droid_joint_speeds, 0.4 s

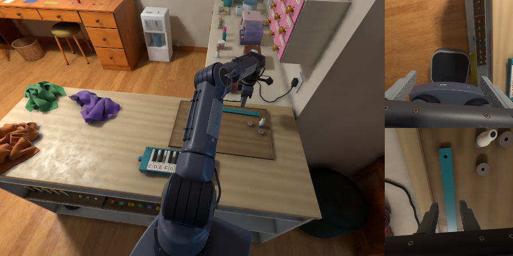R joints 79 54 -45 41 41 75 62, 20 -809 871, 0 1 -100, -18 98 1, 36. L joints -37 18 3 86 -16 89 42, 374 43 1175, 0 0 -100, 0 -100 0, 110. Torso joints 528. Base. Head -68 52. Camera -1 -73 1535, 23 -57 -79, -93 -37 0

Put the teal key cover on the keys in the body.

[0.02, 0.07, 0.03, -0.01, 0.02, -0.07, -0.01, 0.67, 0.00, 0.00, 0.00, 0.00, 0.00, 0.00, 0.00, 0.00, 0.000, 0.000, 0.000, 0.000, 0.00, 0.00]
